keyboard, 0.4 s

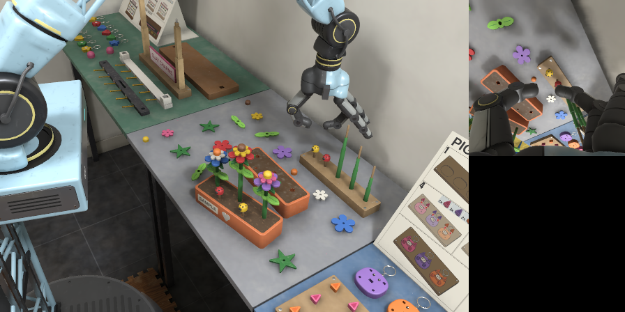R 225 666 953, -1 100 0, 99 1 -12, 28, tips 0 -27 158, 30 125 157, 0 25 160, -30 125 157. Camera 794, 1 63 78, 100 -2 0

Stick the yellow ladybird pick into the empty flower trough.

> d5 f32 w1 e5
